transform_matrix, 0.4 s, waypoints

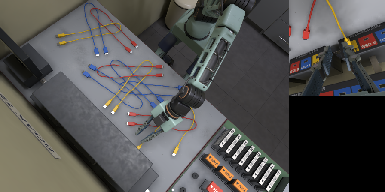R 686 204 903, 58 -11 -81, 19 98 1, 27. Base. Camera 851 229 1786, -31 -15 -94, -69 71 12
matrix: -0.794 0.188 0.578 0.686 0.156 0.982 -0.105 0.204 -0.588 0.007 -0.809 0.903; gripper: 0.027
base: 0.000 0.000 0.000

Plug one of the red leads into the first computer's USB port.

matrix: -0.655 0.594 0.467 0.643 0.490 0.804 -0.336 0.148 -0.575 0.009 -0.818 0.916
